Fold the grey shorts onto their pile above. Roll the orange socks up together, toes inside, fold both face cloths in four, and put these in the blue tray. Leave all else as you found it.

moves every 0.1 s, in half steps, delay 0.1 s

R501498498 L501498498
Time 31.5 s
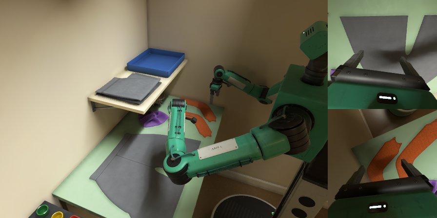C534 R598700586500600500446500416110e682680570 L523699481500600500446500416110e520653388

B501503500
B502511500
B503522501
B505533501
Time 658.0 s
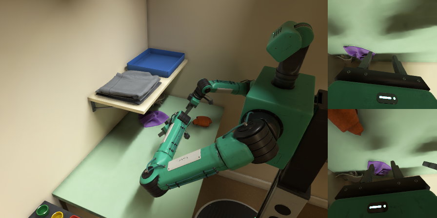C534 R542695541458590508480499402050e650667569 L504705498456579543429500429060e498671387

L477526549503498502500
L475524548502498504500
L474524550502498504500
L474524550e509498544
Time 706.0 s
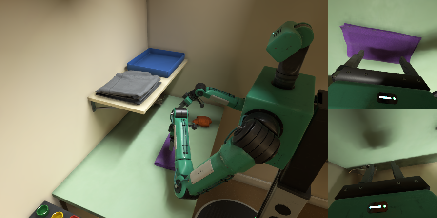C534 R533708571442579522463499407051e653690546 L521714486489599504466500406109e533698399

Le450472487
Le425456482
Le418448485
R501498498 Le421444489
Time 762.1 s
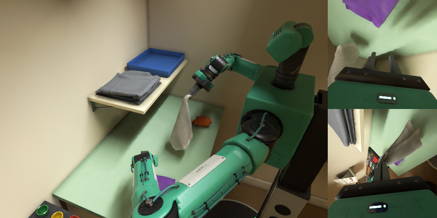C534 R536636486435570470567571522003e614624581 L484694433498571571400503495040e503612314

R510500483500470500500 L502490497508522502500
R509500484500470500500 L502490497508522502500
R508498482500470500500 L502490497508522502500
R508498482500472500500 L503490499508522502500
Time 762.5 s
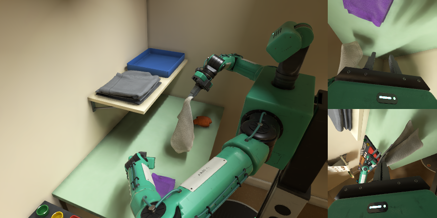C534 R537636482443570456560571536003e616625581 L484692432509567574401502511040e504615312

R510498483500472500500 L502490501506522501500
R510500483500470500500 L504490500505522499500
R510500483500470500500 L504490500506522497500
R510498483499470502500 L506490501507520495500
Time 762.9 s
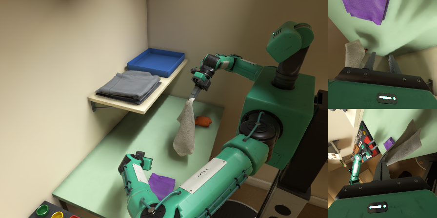C534 R539636479454570445552571548003e615627581 L484690432521564574404500527040e504617313

R508498482499470502500 L509490501507520495500
R508500482500470500500 L510490499506522494500
R510500483502472501500 L510490499506522494500
R510498483502472501500 L512490500506522494500
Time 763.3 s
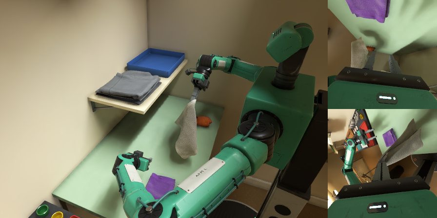C534 R540636475467570436540571558003e612629579 L485689432535559573409503542040e502619315

R510498483500470500500 L514490499506522494500
R510498483500470500500 L514490499506522494500e484502521
R509498484500470500500 L516490500507520495500e482498524
R509500484500470500500 L516490500507520495500e486506520
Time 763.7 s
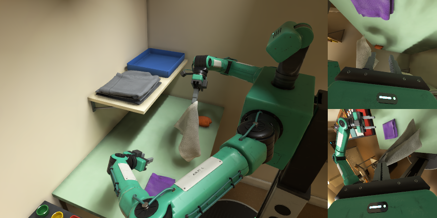C534 R541636471481570431526571565003e606631577 L487687432549554568417504556040e499620318

R510500483500470500500 L519490499506522494500e485510522
R511500481501472503500 L519490499506522494500
R510498483501472503500 L521488500506522494500
R509498484500470500500e464500479 L521488500506522494500
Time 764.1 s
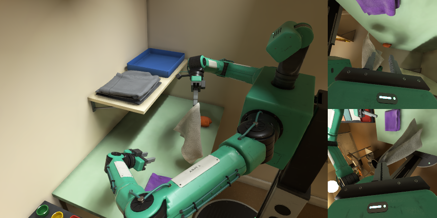C534 R543636467496570429511571569003e600633573 L490685432562548562427504569040e497621322

R510498483500470500500e464500479 L523490500506522494500
R510498483500472500500e465502477 L523490500507520495500
R510500483500472500500e464504475 L525490501507520495500
R510500483500470500500e462504474 L526488503506522494500
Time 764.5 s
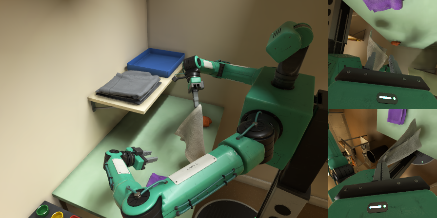C534 R544636463511570430496571570003e592633569 L494683431573542554439504579040e494622326

R509500484500470500500 L526490503506522494500
R509498484499470502500 L526490503506522494500
R510498483501470503500 L527490502506522494500
R510498483502472501500 L529488503506522494500
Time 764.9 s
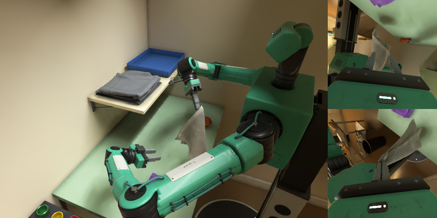C534 R545636460527570434481571568003e584634563 L499681432582537543453502588040e492624331

R509498484500472500500 L526488503506520497500
R507498488500478500500 L521492503505516496500e488502525
R505500491500486500500 L517494503504510498500
R505498496499492502500
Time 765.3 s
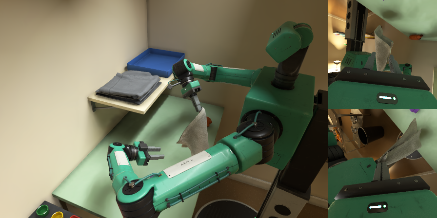C534 R546636456539570441468571563003e577634557 L504680432589532532466500594040e489625336

R505498499 L506496501500502500500
hold
hold
hold
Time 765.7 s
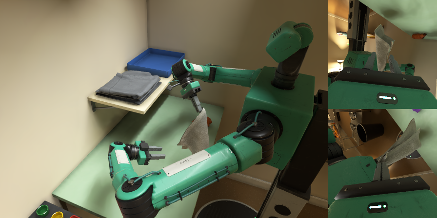C534 R547636456541570442466571562003e576634556 L505679432590531530468500595040e489625337

hold
hold
hold
hold
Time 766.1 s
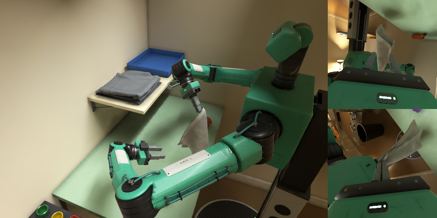C534 R546636456541570442466571562003e576634556 L505679432590531530468500595040e489625337

hold
hold
hold
hold
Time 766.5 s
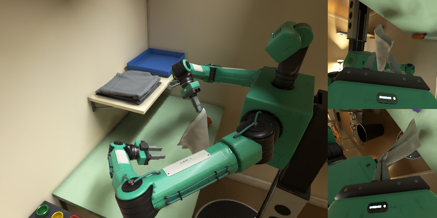C534 R547636456541570442466571562003e576634556 L505679432590531530468500595040e489625337

hold
hold
hold
hold
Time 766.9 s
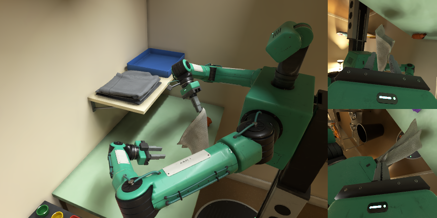C534 R547636456541570442466571562003e576634556 L505679432590531530468500595040e489625337

hold
hold
hold
hold
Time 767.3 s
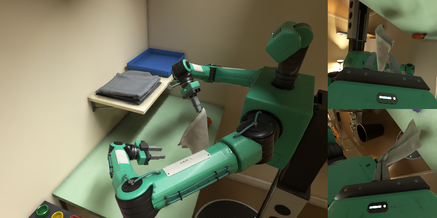C534 R547636456541570442466571562003e576634556 L505679432590531530468500595040e489625337

hold
hold
hold
hold
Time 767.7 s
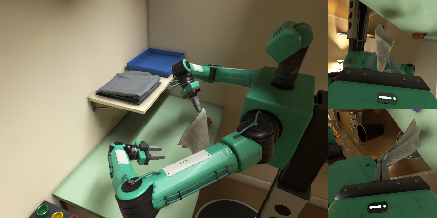C534 R547636456541570442466571562003e576634556 L505679432590531530468500595040e489625337

hold
hold
hold
hold
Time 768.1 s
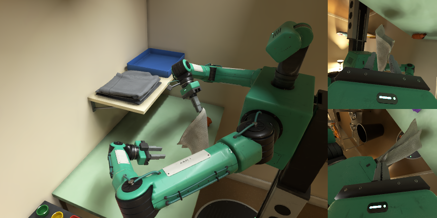C534 R547636456541570442466571562003e576634556 L505679432590531530468500595040e489625337

hold
hold
hold
hold
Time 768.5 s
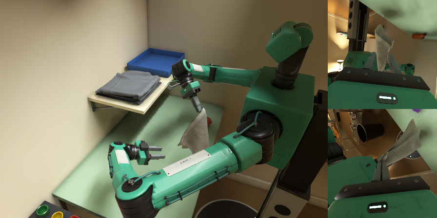C534 R547636456541570442466571562003e576634556 L505679432590531530468500595040e489625337

hold
hold
hold
hold
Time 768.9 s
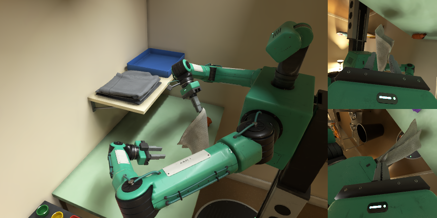C534 R547636456541570442466571562003e576634556 L505679432590531530468500595040e489625337

hold
hold
hold
hold
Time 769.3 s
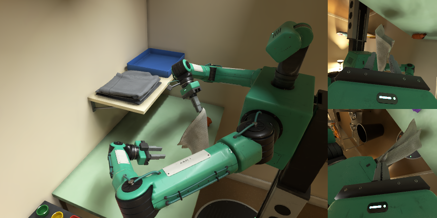C534 R547636456541570442466571562003e576634556 L505679432590531530468500595040e489625337

hold
hold
L509496505501496498494
L518492513502492497500
L527490520503486495500
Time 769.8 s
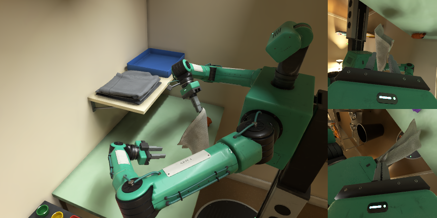C534 R546636456541570442466571562003e576634556 L505679433590530532466500594034e489625337

L534490524503482495500
L536492525504480493500e516520477
L538492526502480492500e518530476
L538496526502482492500e518534480
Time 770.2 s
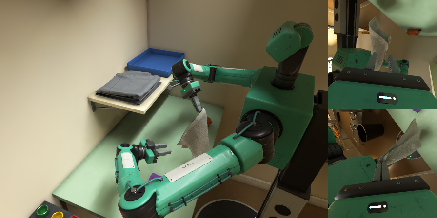C534 R547636456541570442466571562003e576634556 L512677438586525544455499589034e491628333

L538498526504484493500e515530486
L539500525502490497500e511532497
L539502525e503524506
L539506525
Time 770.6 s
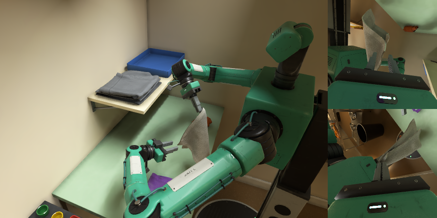C534 R547636456541570442466571562003e576634556 L520677444583521552447500585034e495634329

L538510522
L531508518e501524510
L521506512e503524506
L511502504
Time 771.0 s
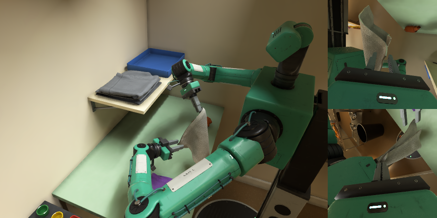C534 R547636456541570442466571562003e576634556 L526679448583521552447500585034e495638332

hold
hold
hold
hold
